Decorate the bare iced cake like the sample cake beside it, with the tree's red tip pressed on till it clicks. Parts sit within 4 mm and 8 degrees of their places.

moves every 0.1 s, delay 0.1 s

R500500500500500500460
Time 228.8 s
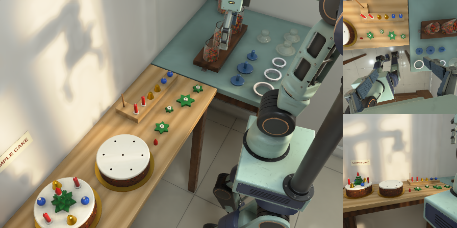C548 R550666491501600499529501596138e596591416

R495502499500500500460
R487506497500501500460
R475512493500502500460
R465518491500503500460
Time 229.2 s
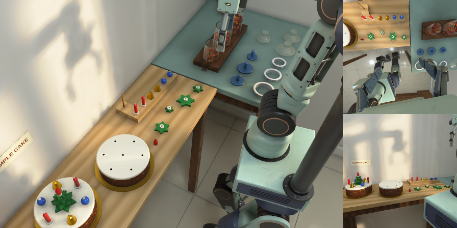C548 R546668490501600499530501595112e594591416

R458520490500503500460
R455522489500503501460
R455523488500503501460
R456523488500503501463
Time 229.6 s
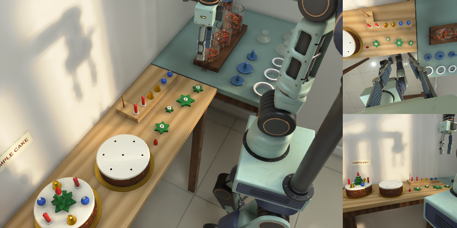C548 R528677485501600499535500594054e585590419

R456522489500503501500
R455523489500504501500
R456524489500504501500
R456525489500504501500
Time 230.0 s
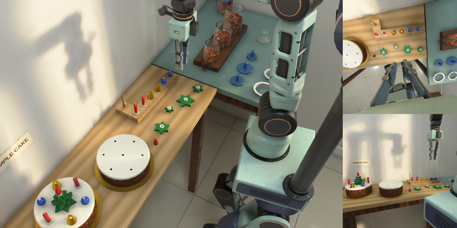C548 R508688480501600499540500592025e570590422

R456525489500503501500
R456526489500503501500
R457527490500504501500
R458529490500504501500
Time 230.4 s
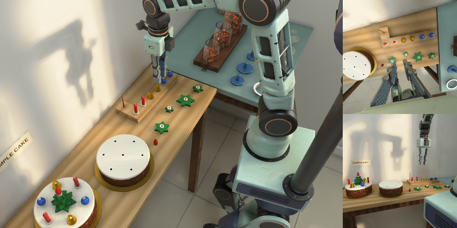C548 R489699475501600499544500590025e553594423

R463529491500503501500
R467530492501502501500
R472529493501502501500
R479526495500502501500
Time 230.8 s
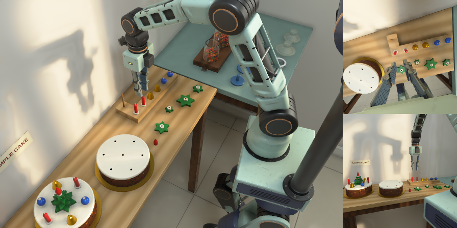C548 R473712471501600500548499588025e537600424

R489519498
R495513499500501501500
R498507499
R500503500
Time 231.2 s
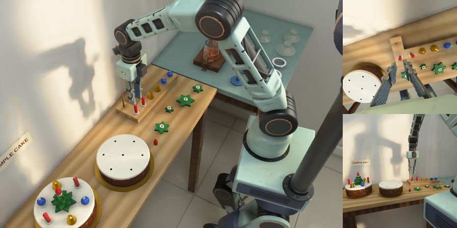C548 R468720470501600500550500587025e529605425

R500501500
hold
hold
hold
R499508503
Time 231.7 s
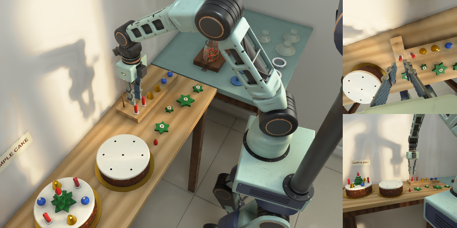C548 R468720470500600500550500587025e529605425

R498516506
R498523505e487510502
R500525502
R500520500
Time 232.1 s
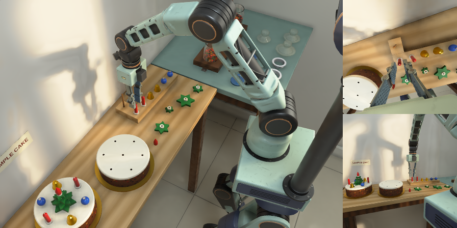C548 R468728471500600500550500587025e525608426

R501513500
R500506500
R500503499
R500501500
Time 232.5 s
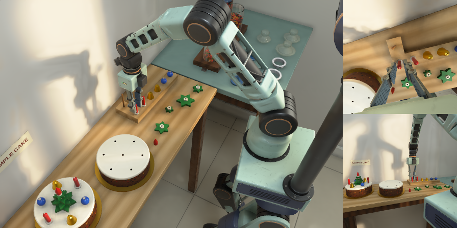C548 R468733471500600500550500587025e523610426

hold
R500500500500500500485
hold
hold
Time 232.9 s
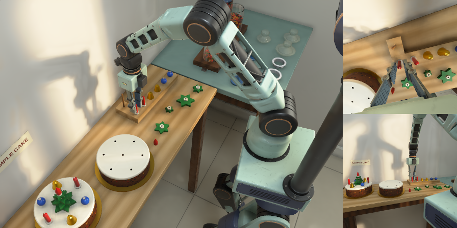C548 R468733471500600500550500587021e522610426

hold
hold
hold
R500491500
R500480500
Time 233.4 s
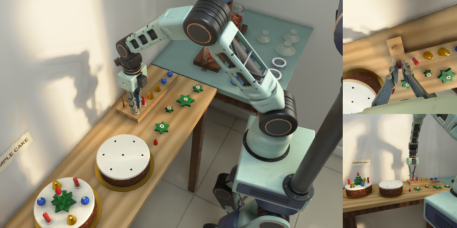C548 R468733471500600500550500587012e522610426

R500467500
R499460496
R496467479
R492478462
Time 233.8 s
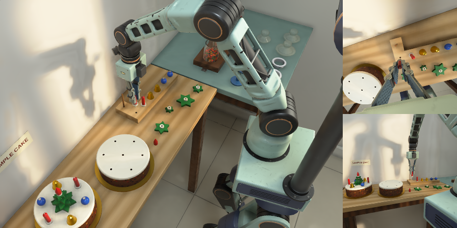C548 R467718470500600500550500587012e528606424

R490488453
R489493451
R490496450
R490497449
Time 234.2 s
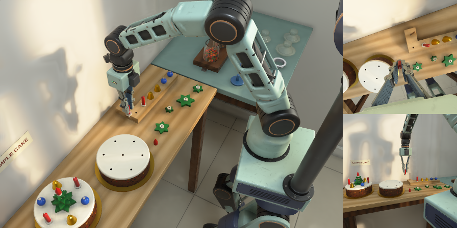C548 R463713449500600501550499587012e533602417

R490498451
R489499450
R489501451e498502481
R490502451e497504480
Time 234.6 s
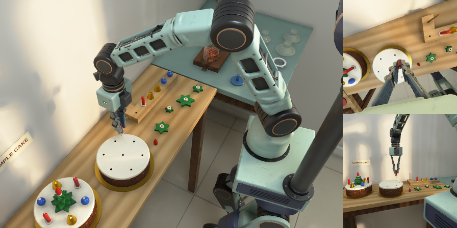C548 R459712427500600501550499587012e535601409

R490504453
R490504457
R493506465
R495506472
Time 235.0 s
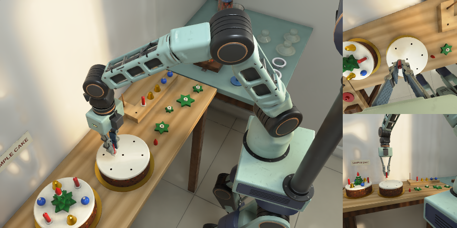C548 R455714408500600501550499587012e533603401

R496506482
R497506491
R499504497
R500501499
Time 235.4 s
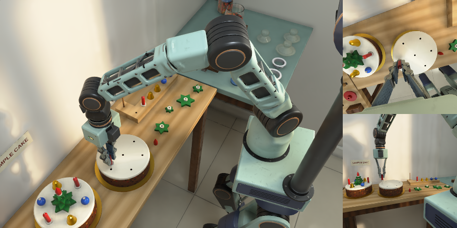C548 R453717401500600501550499587012e531605398

hold
R500500500
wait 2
R500501500
R499503499
R498505499
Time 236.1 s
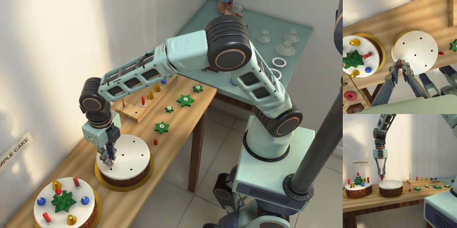C548 R453717401500600501550500587012e531605398

R499506499
R500506500
R500505500
R500505500
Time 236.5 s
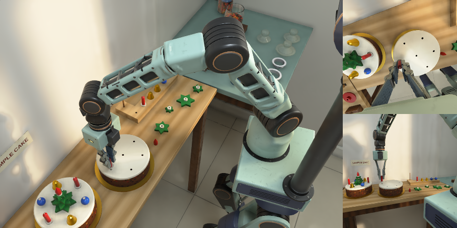C548 R453720400500600501550500587012e530606397

R500505500
R500506500
R500506500
R500506500
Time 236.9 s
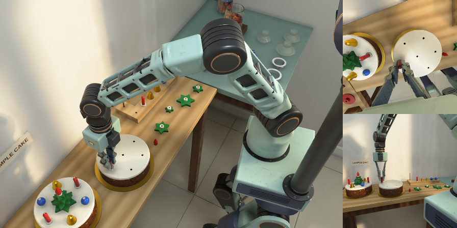C548 R453722400500600501550500587012e529607397

R500505500
R500503500
hold
hold
R500500500500500500512
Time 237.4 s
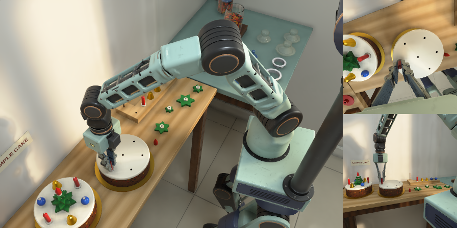C548 R453724400500600501550500587012e528608397

hold
hold
hold
hold
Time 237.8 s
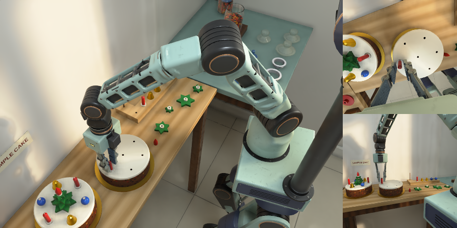C548 R453724400500600501550500587024e528608397

hold
R500491500
R500480501
R501468504
R503461510
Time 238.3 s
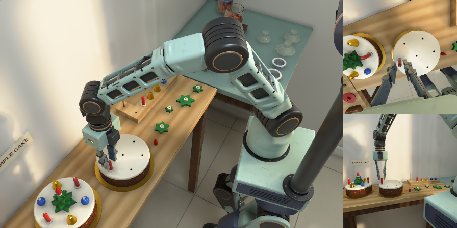C548 R453718401500600501550500587024e530606397

R507468526
R511480541
R513492548
R513498548
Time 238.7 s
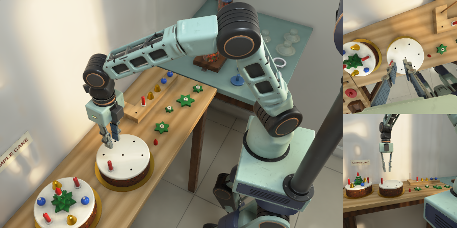C548 R456706414500600500550500587024e536601403

R513503548
R513506549
R513508550
R513508549e496501512
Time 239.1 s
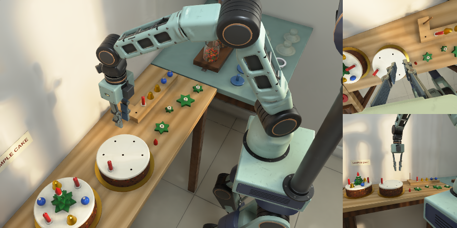C548 R462708435500600500550500587024e538599410

R513510548e494502512
R513512549e493504514
R513513548
R513513548
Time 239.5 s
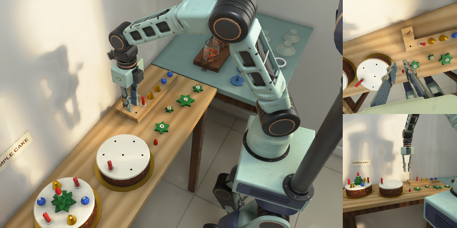C548 R468712457500600500550500587024e536601417

R512514544
R511515541
R509514534
R507512526
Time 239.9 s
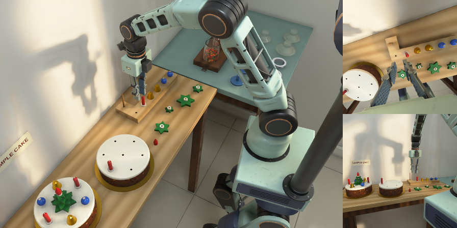C548 R473718475500600499550500587024e531604425

R505510516
R502508508
R501504503
R500501502
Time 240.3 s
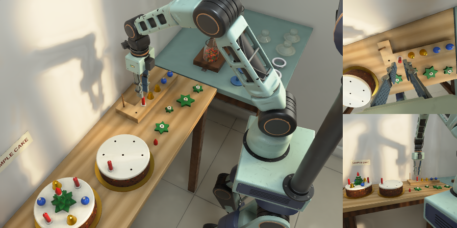C548 R474723482500600500550500587024e528606429

hold
hold
hold
R500507500
R500514501
